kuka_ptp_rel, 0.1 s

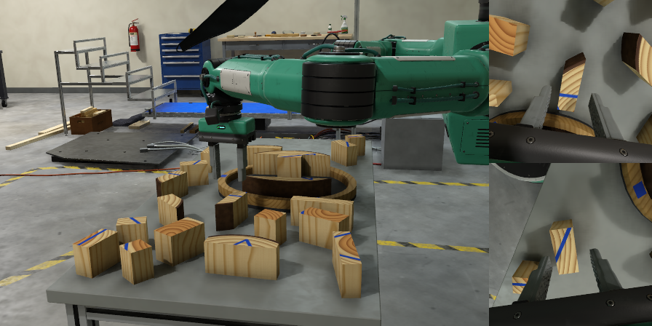R joints 85 61 -82 136 -89 94 -58, 402 -239 110, 1 0 -100, 74 68 1, 50. L joints 96 52 -96 101 94 -88 -50, 588 289 109, -1 0 -100, 99 -15 -1, 49. Torso joints 573. Camera 243 1321 441, 28 -92 -27, -96 -28 -3

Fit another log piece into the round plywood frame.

R: PTP_REL {A1 -0.03, A2 0.43, A3 0.10, A4 0.07, A5 0.10, A6 0.03, A7 -0.23}
L: PTP_REL {A1 0.03, A2 -0.03, A3 0.02, A4 -0.08, A5 0.05, A6 -0.05, A7 -0.05}
